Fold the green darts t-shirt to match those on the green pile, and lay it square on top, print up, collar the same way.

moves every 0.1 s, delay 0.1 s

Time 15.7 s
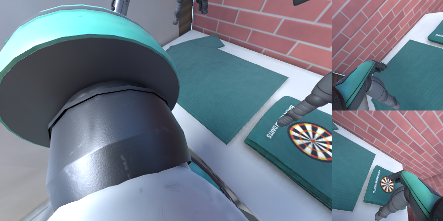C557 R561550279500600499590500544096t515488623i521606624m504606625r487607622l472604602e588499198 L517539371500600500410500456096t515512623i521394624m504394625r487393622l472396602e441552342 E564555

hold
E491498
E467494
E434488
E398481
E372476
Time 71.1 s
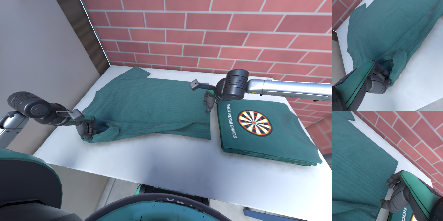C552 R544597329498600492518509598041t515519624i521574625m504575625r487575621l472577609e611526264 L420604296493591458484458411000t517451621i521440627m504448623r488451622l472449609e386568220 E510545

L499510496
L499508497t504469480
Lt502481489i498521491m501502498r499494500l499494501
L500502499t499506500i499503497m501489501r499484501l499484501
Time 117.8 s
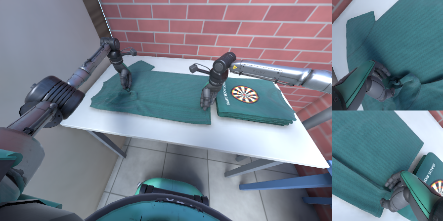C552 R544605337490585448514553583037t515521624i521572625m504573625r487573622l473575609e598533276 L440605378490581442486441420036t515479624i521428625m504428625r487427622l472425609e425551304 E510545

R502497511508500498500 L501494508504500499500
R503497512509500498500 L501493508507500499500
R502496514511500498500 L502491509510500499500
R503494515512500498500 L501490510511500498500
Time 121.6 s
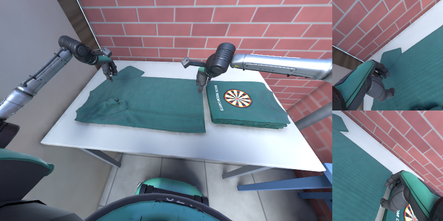C552 R536589353500600499509501600037t515521624i521572625m504573625r487573622l473575609e601525275 L425587375500600500491500400036t515479624i521428625m504428625r487427622l472425609e386553275 E510545

R485500485500497500500 L483500474500497500500 B518501486
R486500485500497500500 L484500474 B518501486
R487500486500497500500 L485499475499498500500 B518501486
R486499485500497500500 L485499475499497500500 B518502486
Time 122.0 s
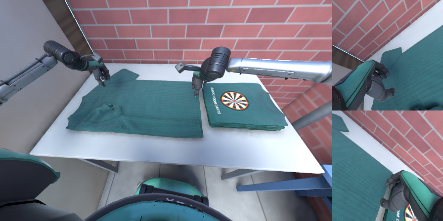C552 R530589347500600500505500600037t515521624i521572625m504573625r487573622l473575609e601525275 L418587365500600500494500400036t515479624i521428625m504428625r487427622l472425609e378543265 E510545

R486499486 L485499476 B517501487
R487500487499498500500 L487499477500498499500 B516501488
R488500486500497500500 L488499477500498499500 B515501488
R490500487500497500500 L489499478500497500500 B514501489
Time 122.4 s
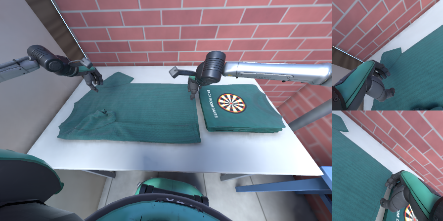C552 R525589341500600499502501600037t515521624i521572625m504573625r487573622l473575609e600525275 L413587356500600500498500400036t515479624i521428625m504428625r487427622l472425609e375520257 E510545

R490500488 L489500480 B513501490
R491499490500498500500 L489500482500498500500 B512501491
R492499491 L491499484 B511501492
R493499492 L492499486500498500500 B509501493
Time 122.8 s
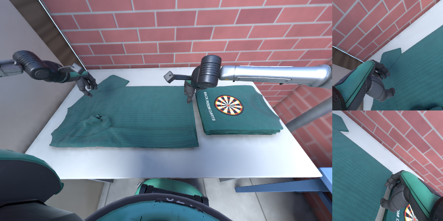C552 R521589337500600500499500600037t515521624i521572625m504573625r487573622l473575609e599525276 L408587348500600500501500400036t515479624i521428625m504428625r487427622l472425609e376507251 E510545

R494500493500499500500 L494499489 B508501494
R496500494 L495500491 B506501495
R497500496e500496500 L497500493 B504500497
L499500496 B502500498
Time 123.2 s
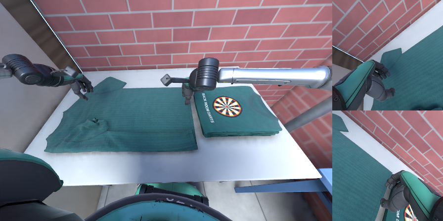C552 R519589334500600500498500600037t515521624i521572625m504573625r487573622l473575609e598525276 L406587344500600500502500400036t515479624i521428625m504428625r487427622l472425609e377502248 E510545

R499499498500499500500 L499499498
hold
hold
hold
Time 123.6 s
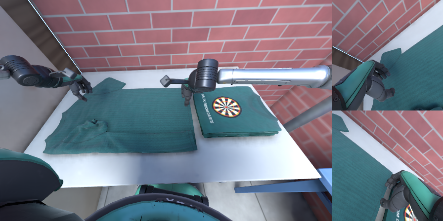C552 R519589334500600500497500600037t515521624i521572625m504573625r487573622l473575609e598524276 L406587343500600500502500400036t515479624i521428625m504428625r487427622l472425609e377502248 E510545

R500500505t500499500i500501500m500501500r500501500l500501500 L499500507t500501500i500499500m500499500r500499500l500499500
R500501511 L498501515
R499501515 L498502521501500500500
R499502517 L497502524
